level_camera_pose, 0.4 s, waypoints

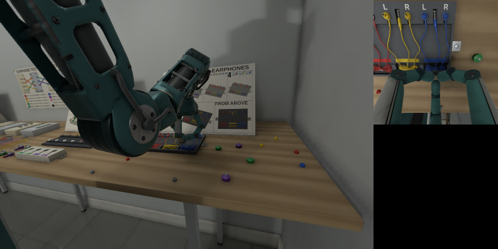R -23 214 512, 1 100 2, 67 1 -75, 8, tips 0 -12 137, 11 6 137, -11 6 137. Base. Camera 255, -3 30 95, 100 10 0
R494554378501600502567501425008t500500500i500500500m500500500 B500500500

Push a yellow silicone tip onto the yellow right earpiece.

R502556395505599514567507426000t500507499i493496497m506496497
